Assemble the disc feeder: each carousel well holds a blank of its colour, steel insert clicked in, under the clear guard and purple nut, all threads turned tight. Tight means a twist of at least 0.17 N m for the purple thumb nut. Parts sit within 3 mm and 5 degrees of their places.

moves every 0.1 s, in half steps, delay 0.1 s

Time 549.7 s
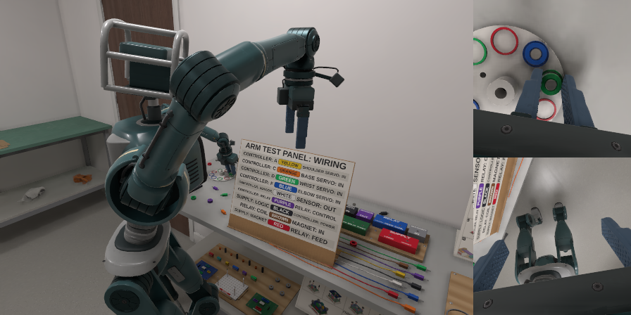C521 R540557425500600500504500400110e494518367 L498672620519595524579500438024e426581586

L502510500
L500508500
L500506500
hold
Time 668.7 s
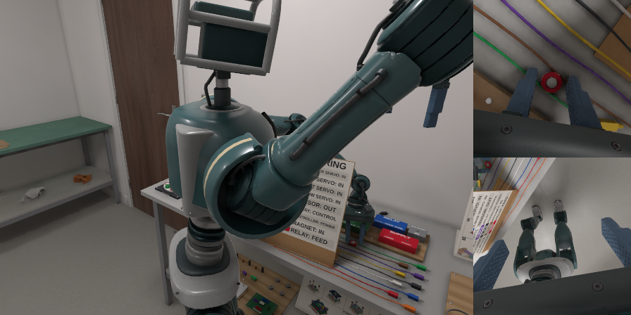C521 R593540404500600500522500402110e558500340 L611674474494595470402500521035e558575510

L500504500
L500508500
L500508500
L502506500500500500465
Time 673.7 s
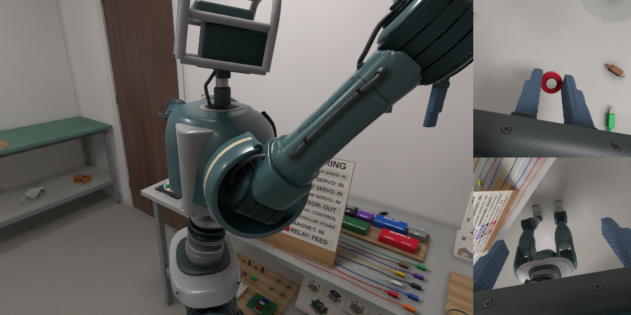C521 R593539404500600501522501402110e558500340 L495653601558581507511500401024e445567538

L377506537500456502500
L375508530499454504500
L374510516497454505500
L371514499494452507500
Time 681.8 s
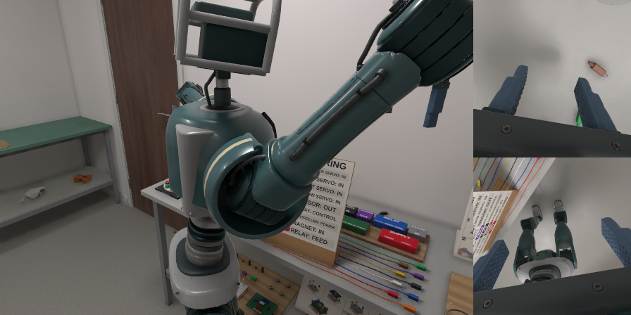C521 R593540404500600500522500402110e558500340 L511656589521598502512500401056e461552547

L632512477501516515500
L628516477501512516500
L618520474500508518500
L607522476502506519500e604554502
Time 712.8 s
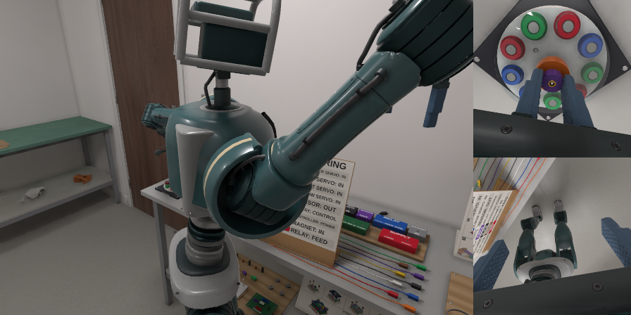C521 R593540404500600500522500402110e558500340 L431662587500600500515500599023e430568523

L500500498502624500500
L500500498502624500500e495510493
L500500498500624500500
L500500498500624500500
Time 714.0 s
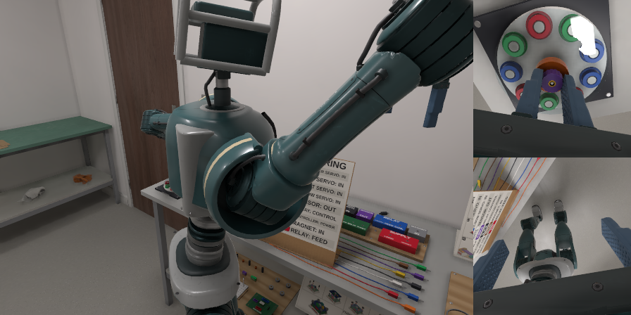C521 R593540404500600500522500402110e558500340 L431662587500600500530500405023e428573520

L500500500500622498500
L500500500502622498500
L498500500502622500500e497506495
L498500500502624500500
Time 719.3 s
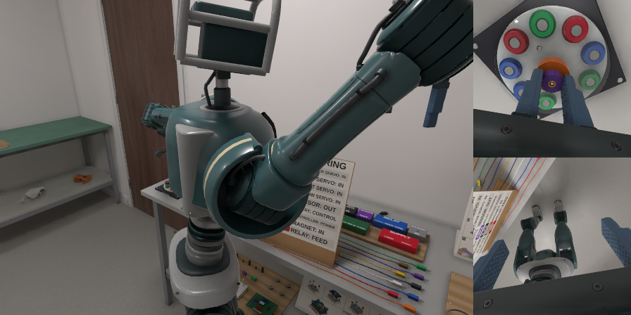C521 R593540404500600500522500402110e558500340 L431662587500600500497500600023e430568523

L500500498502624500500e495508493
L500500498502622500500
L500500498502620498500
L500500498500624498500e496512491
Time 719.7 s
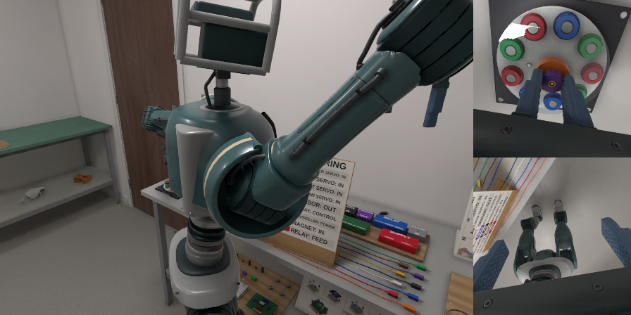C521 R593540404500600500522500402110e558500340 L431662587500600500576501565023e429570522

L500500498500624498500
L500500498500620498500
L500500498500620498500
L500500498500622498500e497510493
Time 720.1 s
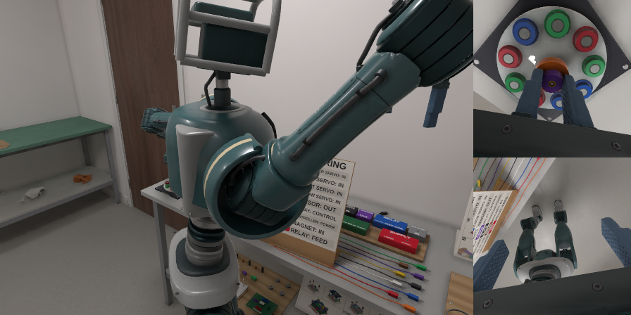C521 R593540404500600500522500402110e558501340 L431662587500600500598500482023e429572521

L498500498500624498500
L498500498500622498500
L498500498500622498500
L498500498500620500500e498508498
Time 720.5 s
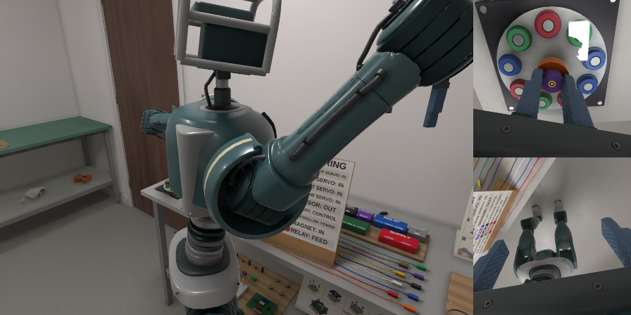C521 R593540404500600500522500402110e558500340 L431662587500600500547500412023e428573520

L498500500500620500500
L498500500500622500500
L498500500502622500500e497504493
L498500500502622500500
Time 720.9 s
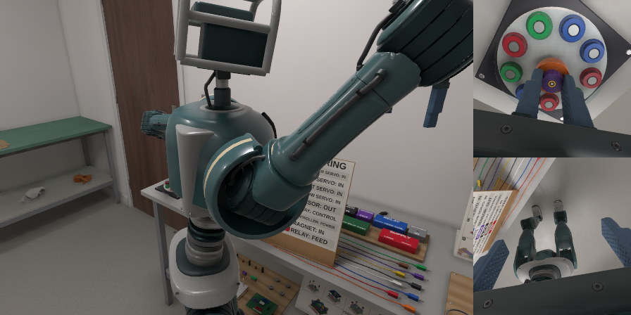C521 R593540404500600500522500402110e558501340 L431662587500600500462500408023e428574520

L498500500502622500500
L498500500502622498500e497504493
L500500500500594498500
L500500500500548498500
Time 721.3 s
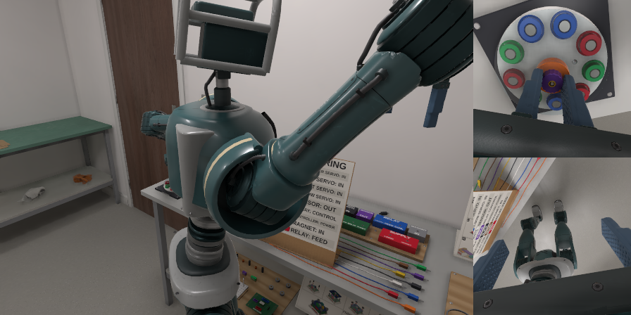C521 R594540404500600500522500402110e558500340 L431662586500600500404500472023e428574520

hold
hold
hold
L500500500500500500510
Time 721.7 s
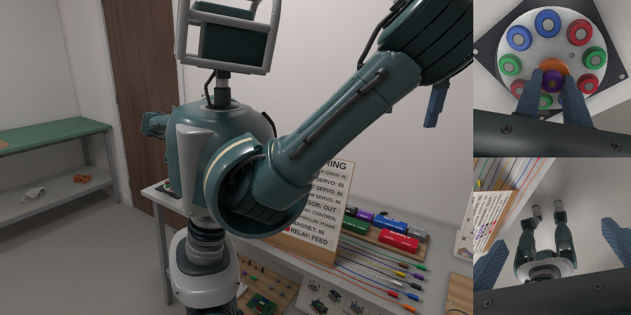C521 R594540404500600500522500402110e558500340 L431662586500600500400500493023e428575520

L500500500500500500509
hold
hold
L500500500500474498500
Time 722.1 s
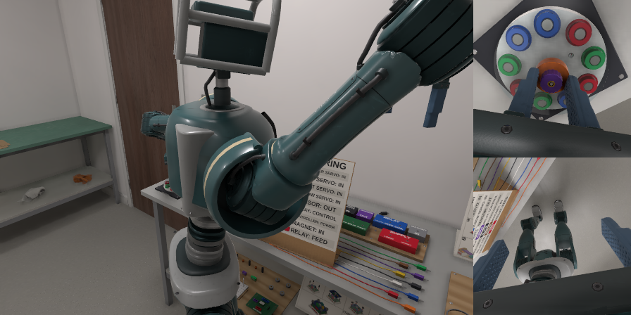C521 R593540404500600500522500402110e558500340 L431662586499600499400499493032e428574520

L500500500500430498500
L500500500500396500500e498500498
L502500500500386500500
L500500500500384500500
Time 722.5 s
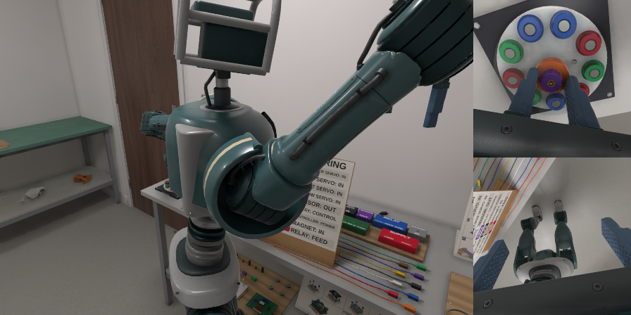C521 R593540404500600500522500402110e558500340 L431662586500600500412500452032e428574519

L500498500500384500500e500498502
L500500500498382500500
L500500500498384500500
L498500500500382500500e500496502
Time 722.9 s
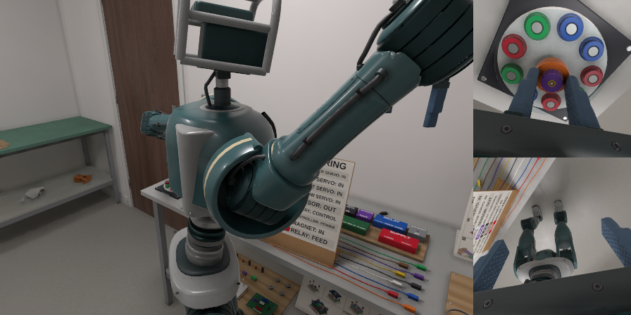C521 R593540404500600500522500402110e558500340 L431662586500600500478500402032e428574520

L500500500500384500500
L500500500500384500500
L500500500498386500500e502496502
L500500500500384500500
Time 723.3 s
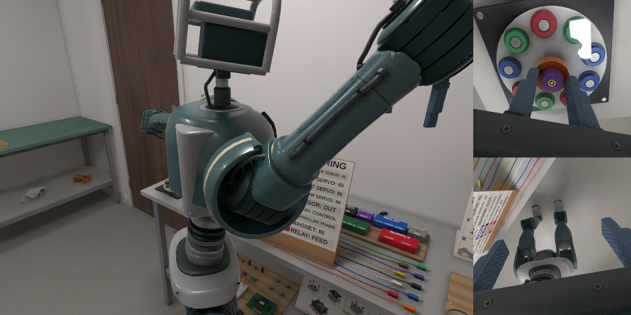C521 R593540404500600500522500402110e558500340 L431662586500600500559500419032e428572520

L502500500500384500500e500500502
L500500500498384500500
L500500500498384500500
L500500500500384500500e501490504
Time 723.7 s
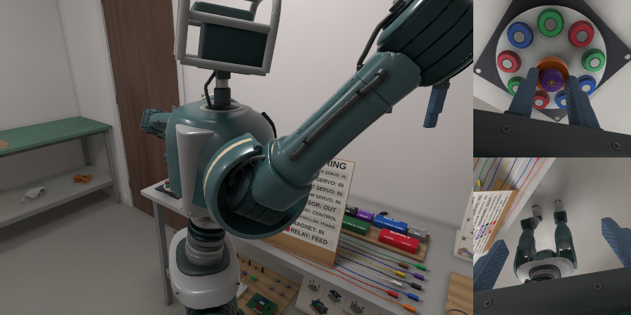C521 R593540404500600500522501402110e558500340 L431662586500600500599500490032e429572521

L500500500500384500500
L500500500500386500500e501494504
L500500500498382502500
L500500500498382500500e502498502
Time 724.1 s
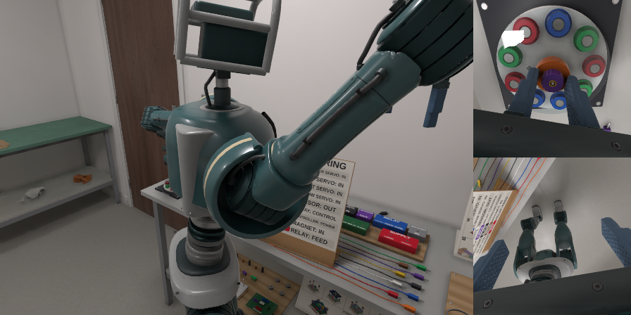C521 R593540404500600500522500402110e558500340 L431662586500600500574500568032e429570522

L500500500500384500500
L500500500500386500500
L500500500498384500500e505492507
L500500500498410500500
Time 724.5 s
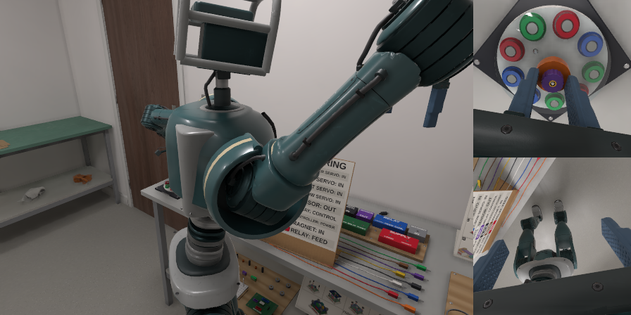C521 R593540404500600500522500402110e558500340 L431662586500600500498500600032e429568523

L500500500500454500500
hold
hold
hold
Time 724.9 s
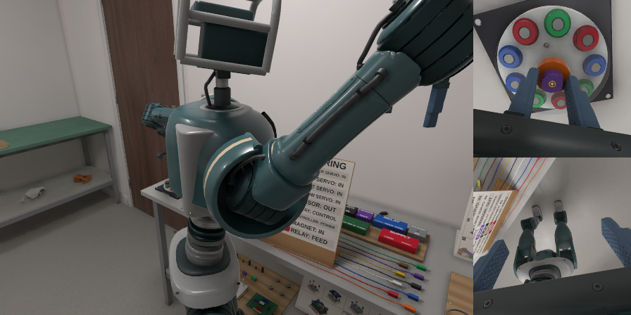C521 R593540404500600500522500402110e558500340 L431662586500600500457500590032e430567523

L500500500500500500468
hold
hold
hold
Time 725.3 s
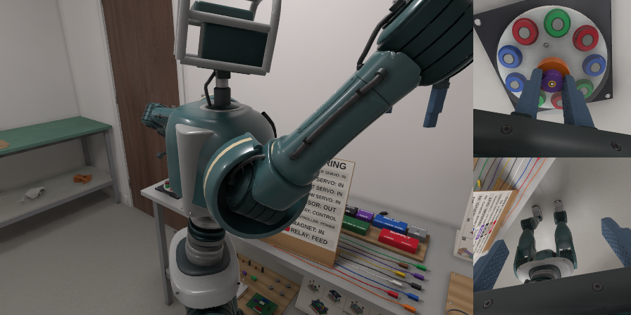C521 R593540404500600500522500402110e558500340 L431662587500600500457500590024e430567523

L500500500500526500500
L500500500500574500500
L500500500500606500500e496512491
L500500500500618500500
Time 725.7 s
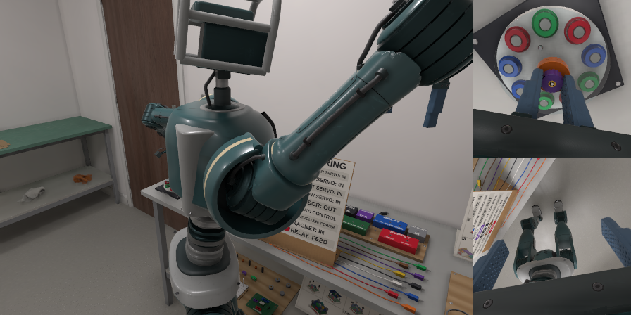C521 R593540404500600500522500402110e558500340 L431662587500600500491500600023e430568523

L500500498500620500500
L500500498502620500500
L500500498502618500500e495508493
L500500498500618500500
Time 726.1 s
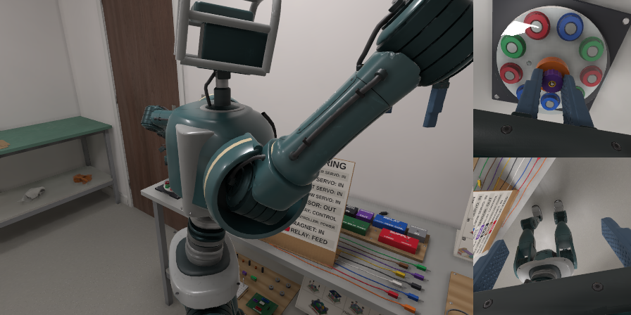C521 R593540404500600500522500402110e558500340 L431662587500600500570500571023e429570522

L500500498500620500500e497514495
L500500498500620498500
L500500498500620498500
L500500498500620500500
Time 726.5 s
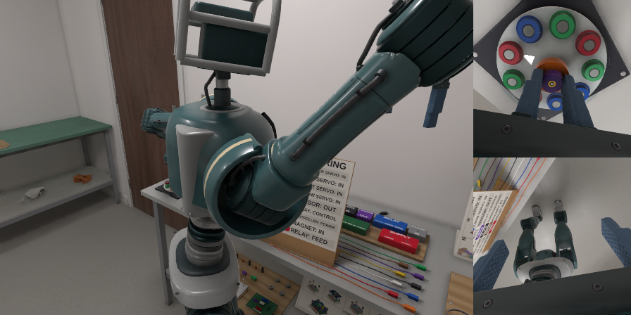C521 R593540404500600500522500402110e558501340 L431662587500600500600500492023e429572521

L500500498500620498500e497508493
L498500498500620498500
L498500498500620500500
L498500498500620500500e499506496
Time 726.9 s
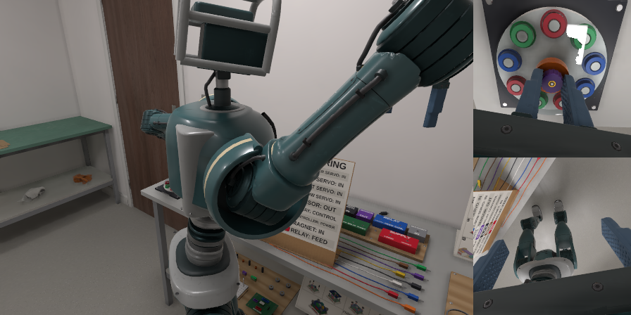C521 R593540404500600500522500402110e558501340 L431663587500600500558500418023e428573520

L498500498500620500500
L498500500500624500500
L498500500502598500500
L498500500500552500500
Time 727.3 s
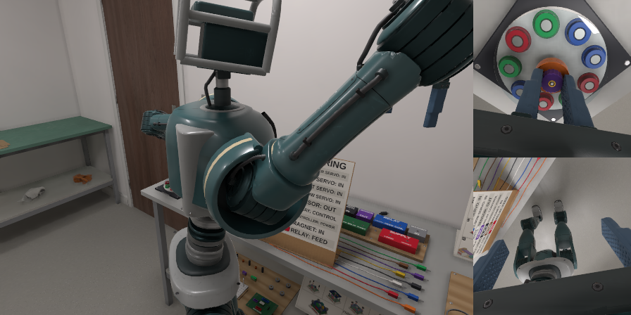C521 R593540404500600500522500402110e558500340 L431663587500600500477500403024e428573520

L500500498500518500500
hold
hold
L502500498500550500500e499508496
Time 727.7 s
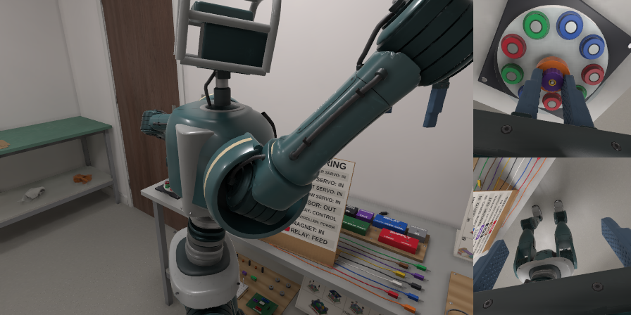C521 R593540404500600500522500402110e558500340 L431663587500600500465500406024e428573520

L502500498500598500500
L500500498500620500500
L500500500500614500500e500504498
L498500500500576500500
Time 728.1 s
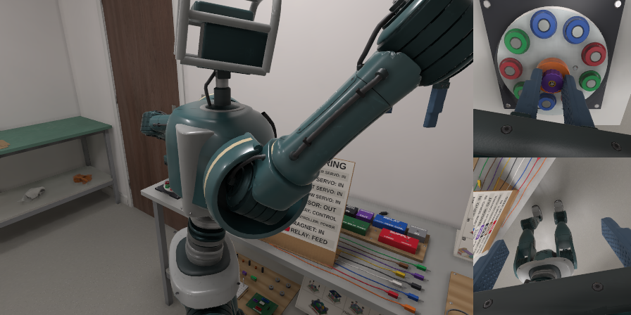C521 R593540404500600500522500402110e558500340 L431663586500600500416500446024e428574520

L500500500500532500500
hold
hold
L500500500500502500519
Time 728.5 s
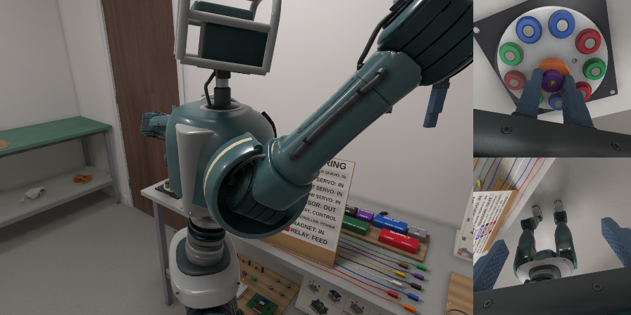C521 R593540404500600500522500402110e558500340 L431663586500600500406500466023e428575519

hold
hold
hold
L500496500
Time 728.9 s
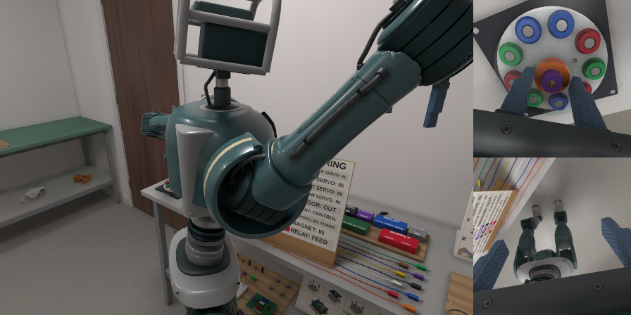C521 R593540404500600500522500402110e558500340 L431663586500600500406500467042e428575519

L500482500
L500462500500500500528
L498434500
L500414498
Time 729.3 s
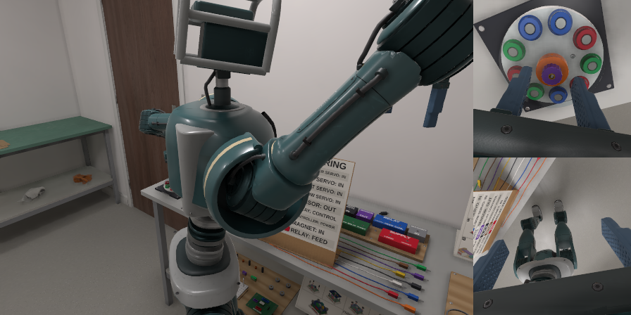C521 R593540404500600500522500402110e558500340 L431657587500600500406500467052e427572519

L500408500e485454484
L500414500
L500436500
L500460500
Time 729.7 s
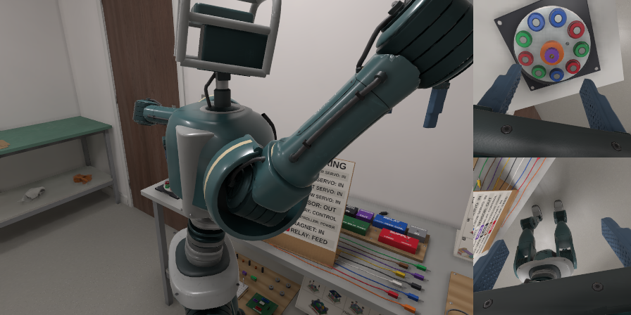C521 R593540404500600500522500402110e558501340 L431638587500600500406500467070e424562516

L500482500
hold
hold
hold
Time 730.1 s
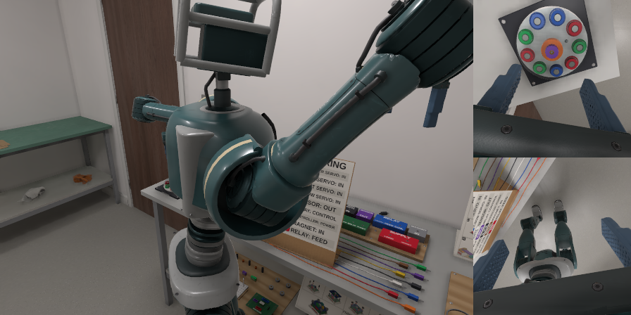C521 R593540404500600500522500402110e558501340 L431635586500600500406500467070e424559515

hold
hold
hold
hold
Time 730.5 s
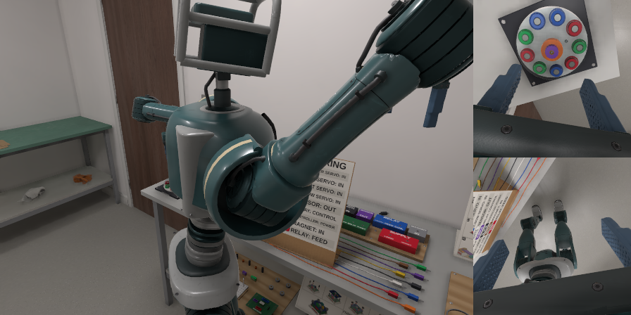C521 R593540404500600500522500402110e558501340 L431635586500600500406500467070e424559515

hold
hold
hold
hold
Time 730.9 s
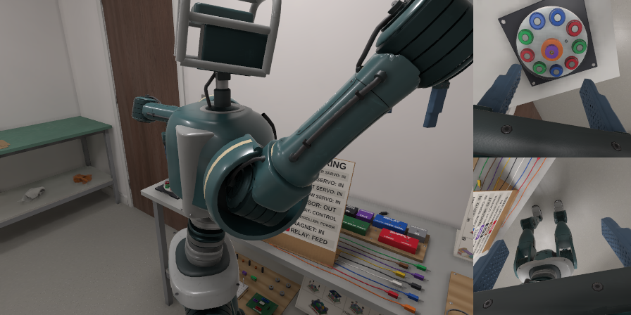C521 R593540404500600500522500402110e558501340 L431635586500600500406500467070e424559515

done
